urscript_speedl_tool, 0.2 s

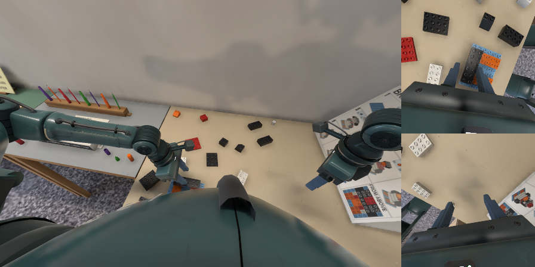R 339 410 181, 0 100 1, 77 -1 64, 70. L -59 497 227, 38 93 -3, -7 -1 -100, 39. Base. Head 10 50. Camera 561, 0 76 64, 100 0 0

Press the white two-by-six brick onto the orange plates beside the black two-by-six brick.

speedl(in_tool([0.000, 0.000, 0.000, 0.00, 0.00, 0.00]), a=5) # right
rq_move(93) # right
speedl(in_tool([-0.046, -0.095, -0.034, 0.47, -0.35, -1.33]), a=5) # left
rq_move(73) # left
set_base([0.000, 0.000, 0.00])
set_head([0.00, 0.00])
